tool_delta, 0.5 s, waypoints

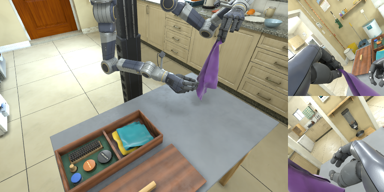R 233 462 639, 96 23 18, 18 0 -98, 14, tips 15 34 123, 23 63 125, 6 63 124, -10 40 65, -21 39 59. L 326 267 683, -29 85 -44, 47 53 71, 0, tips 15 -44 125, 24 -52 126, 6 -48 126, -10 -43 56, -22 -42 51. Base. Camera 654, -2 65 76, 100 3 0

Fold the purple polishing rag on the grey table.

R511490525487502503508t500494501i501502501m500503501r500500501l500500501 L500500500t502485494i498508496m500507496r500500500l501501501 B500500500
